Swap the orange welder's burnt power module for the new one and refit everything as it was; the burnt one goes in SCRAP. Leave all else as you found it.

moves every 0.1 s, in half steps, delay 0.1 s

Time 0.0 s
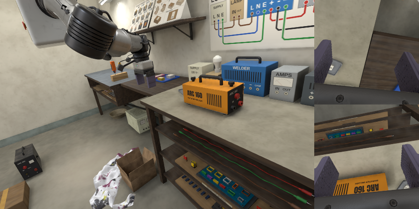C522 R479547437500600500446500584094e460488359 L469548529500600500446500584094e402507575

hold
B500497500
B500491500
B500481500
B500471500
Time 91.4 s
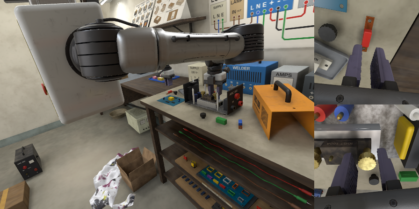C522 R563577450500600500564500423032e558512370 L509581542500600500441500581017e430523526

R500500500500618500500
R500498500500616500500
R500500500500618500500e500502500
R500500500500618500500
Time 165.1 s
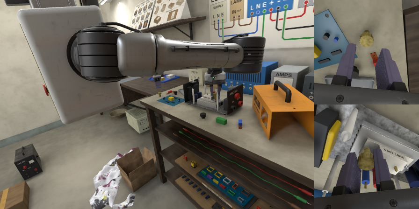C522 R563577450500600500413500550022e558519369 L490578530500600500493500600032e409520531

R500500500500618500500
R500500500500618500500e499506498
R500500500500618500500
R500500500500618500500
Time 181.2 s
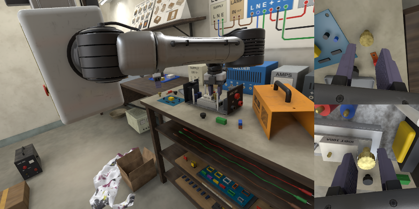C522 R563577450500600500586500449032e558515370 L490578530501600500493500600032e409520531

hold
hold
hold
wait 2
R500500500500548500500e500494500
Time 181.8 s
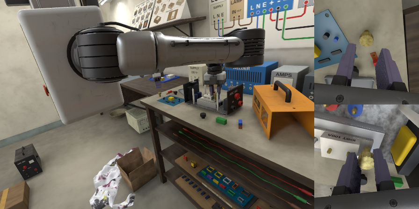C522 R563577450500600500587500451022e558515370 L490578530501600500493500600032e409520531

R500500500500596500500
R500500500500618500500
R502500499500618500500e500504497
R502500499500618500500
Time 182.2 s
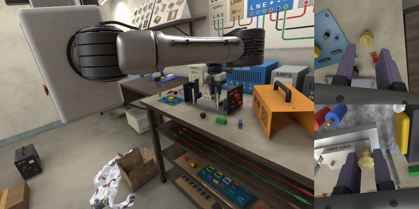C522 R563577450500600500538500408022e558515369 L490578530500600500493500600032e409520531

R502500499500618500500
R502500499500618500500e500504500
R502500499500618500500
R502500499500618500500
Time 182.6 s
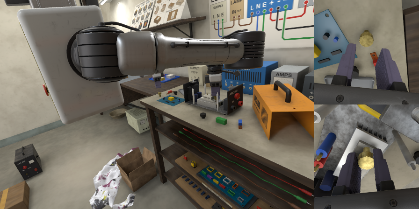C522 R563577450500600500455500411022e558516369 L490578530500600500493500600032e409520531

R502500499500620500500e499504496
R502500499500620500500
R502500499500618500500
R500500500500618500500e499506496
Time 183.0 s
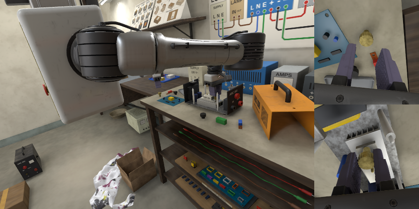C522 R563577450500600500403500476022e558518369 L490578530501600500493500600032e409520531

R500500500500618500500
R499500498500618500500
R499500498500618500500e499506496
R499500498500618500500
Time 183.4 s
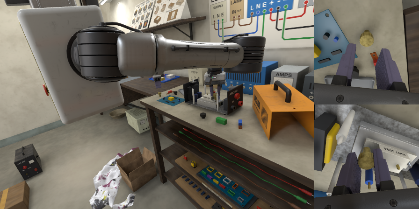C522 R563577450500600500419500558022e558519369 L490578530501600500493500600032e409520531

R500500500500618500500
R500500500500618500500e498510497
R500500500500618500500
R500500500500618500500e499506498
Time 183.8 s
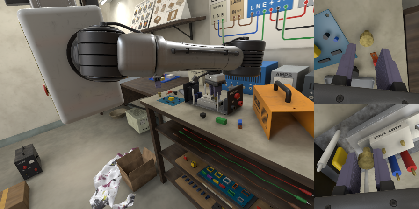C522 R563577450500600500491500600022e557522369 L490578530500600500493500600032e409520531

R500500500500618500500
R500500500500618500500
R500500500500610500510e498510497
R500500500500570500500
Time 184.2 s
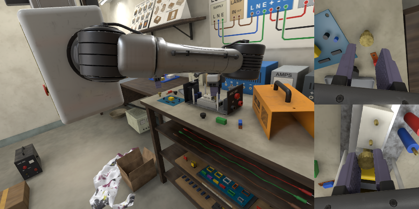C522 R563577450500600500570500572022e557524369 L490578530500600500493500600032e409520531

R500500500500528500500
hold
R500500500502492499500
R500498500500450500500
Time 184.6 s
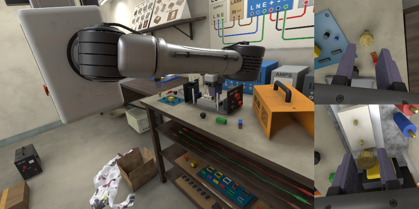C522 R563577450500600500583500555032e557524368 L490578530501600500493500600032e409520531

R500498500500408500500
R500498500500388500500e504482502
R500500500500382500500
R502500499500382500500
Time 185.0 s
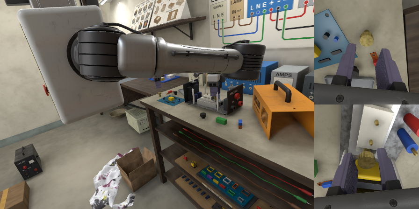C522 R563577450500600500542500591032e557522368 L490578530501600500493500600032e409520531

R500502500500382500500
R500500500500382500500e502488503
R500500500498382501500
R500498500500382500500
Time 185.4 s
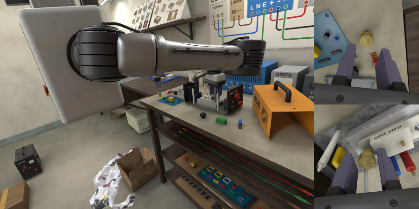C522 R563577450500600500459500591032e558520369 L490578530500600500493500600032e409520531

R500500500500380500500
R500500500500382500500e502488499
R500500500500382500500
R500498500500382500500
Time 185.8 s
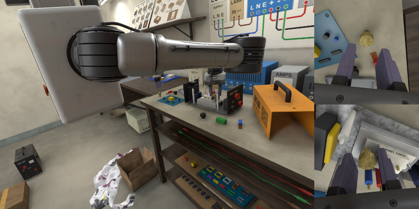C522 R563577450500600500401500517032e558518369 L490578530500600500493500600032e409520531

R500500500500382500500e501492502
R500500500499382498500
R500500500500382500500
R500500500500382500500e501492504
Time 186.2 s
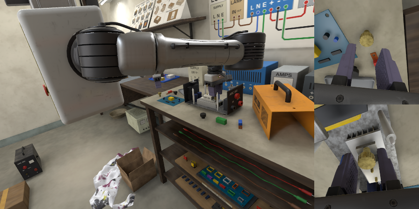C522 R563577450500600500423500436032e558517369 L490578530501600500493500600032e409520531

R500500500500382500500
R500500500500382500500
R500502500500382500500
R500500500500382500500e501492504
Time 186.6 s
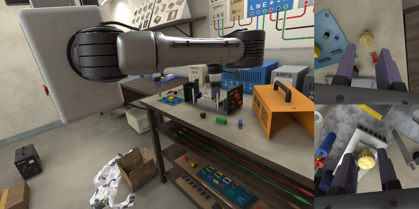C522 R563577450500600500498500400032e558516369 L490578530501600500493500600032e409520531

R500500500500382500500
R500498500500382500500
R500500500500390500468e500494497
R500500500500430500500
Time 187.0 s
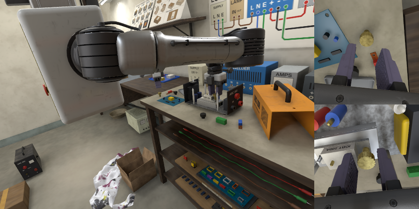C522 R563577450500600500574500433032e558514370 L490578530501600500493500600032e409520531

R500500500500474500500
R500500500
hold
R500500500500500500500
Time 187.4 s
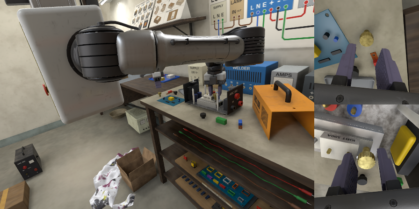C522 R563577450500600500587500450032e558514370 L490578530501600500493500600032e409520531

hold
hold
hold
hold
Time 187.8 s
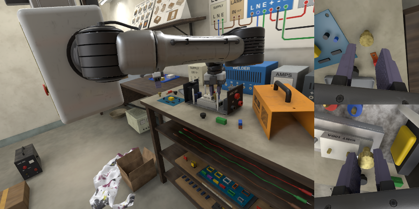C522 R563577450500600500587500450022e558514370 L490578530501600500493500600032e409520531

R500500500500508500500
R500500500500546500500
R500500500500586500500
R500500500500606500500e500502500
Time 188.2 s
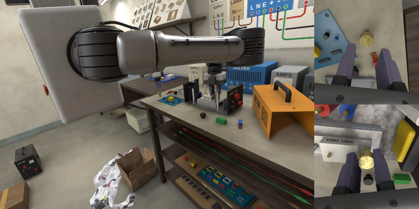C522 R563577450500600500567500426022e558515370 L490578530501600500493500600032e409520531

R500500500500610500500
R500500500500612500500
R500500500500612500500e500500500
R500500500500610500500
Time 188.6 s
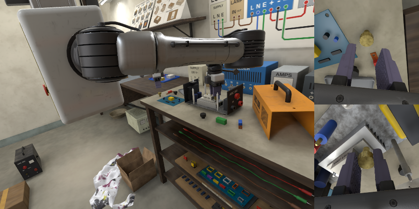C522 R563577450500600500492500400022e558515370 L490578530500600500493500600032e409520531

R500500500500610500500
R502500499500612500500
R502500499500612500500e500504500
R502500499500612500500
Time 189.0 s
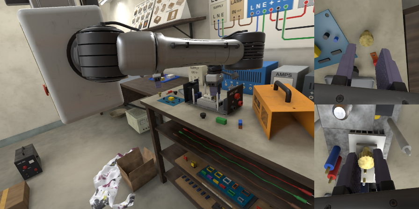C522 R563577450500600500429500429022e558517369 L490578530500600500493500600032e409520531

R502500499500612500500
R502500499500612500500
R502500499500612500500e500504500
R502500499500612500500
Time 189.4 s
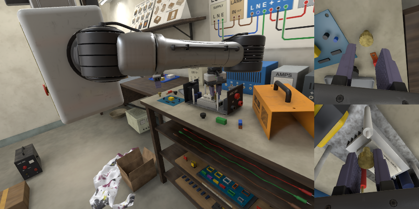C522 R563577450500600500401500514022e558518369 L490578530500600500493500600032e409520531

R502500499500610500500
R502500499500610500500e499506498
R502500499500612500500
R500500500500612500500
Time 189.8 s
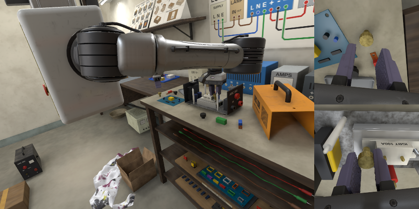C522 R563577450500600500433500575022e558519369 L490578530501600500493500600032e409520531

R500500500500612500500e499506498
R500500500500612500500
R499500498500604500500
R499500498500566500500
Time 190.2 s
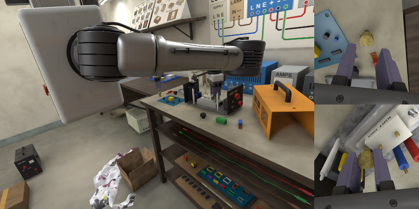C522 R563577450500600500517500599022e557522369 L490578530500600500493500600032e409520531

R500500500500526500500
hold
hold
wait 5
R500502500500522500500
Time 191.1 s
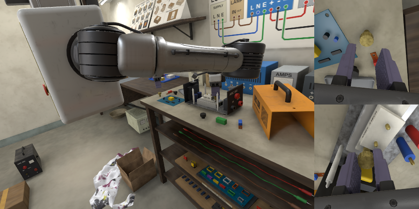C522 R563577450500600500528500596022e557522369 L490578530501600500493500600032e409520531

R500502500500546500500e500500500
R500502500500556500500
R500502500500554500500
R498502501500544500500
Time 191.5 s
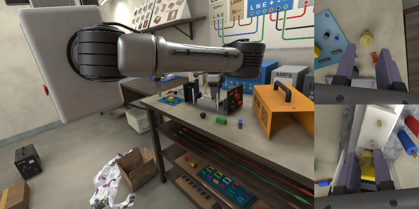C522 R563577450500600500555500584022e557523369 L490578530501600500493500600032e409520531

R498502501500530500500
R500502500500522500500
R500502500500518500500
R500502500500520500500
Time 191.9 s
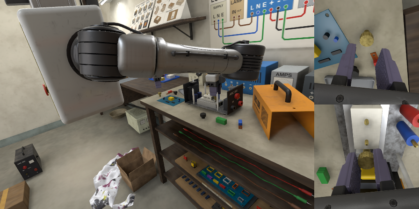C522 R563577450500600500571500570022e557523369 L490578530501600500493500600032e409520531

R500502500500522500500
R500502500500536500500
R500500500500548500500e500500500
R500500500500542500500
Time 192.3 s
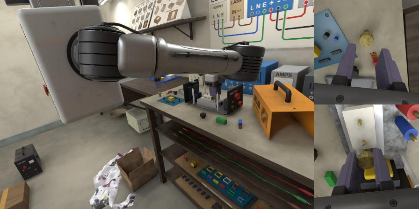C522 R563577450500600500584500555022e557524369 L490578530501600500493500600032e409520531

R500500500500484500500
R500500500500468500500
hold
hold
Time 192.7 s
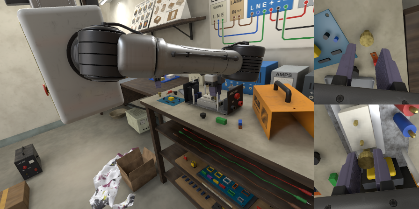C522 R563577450500600500583500556022e557524369 L490578530501600500493500600032e409520531

hold
R500500500500498500510 L500516500
L500534500
L500544500
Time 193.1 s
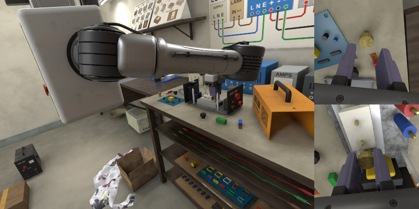C522 R563577450500600500582500557022e557524369 L490581530501600500493500600032e410522531

R500500500500500500500 L500544500
L500538500
L500530500500500500468
L502514499
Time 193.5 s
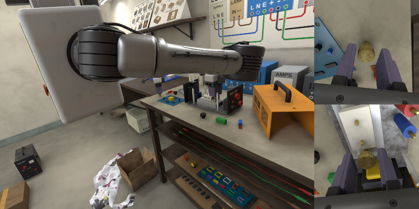C522 R563577450500600500582500557032e557524369 L490589530500600500493500600032e410525530

L500504500
hold
hold
hold
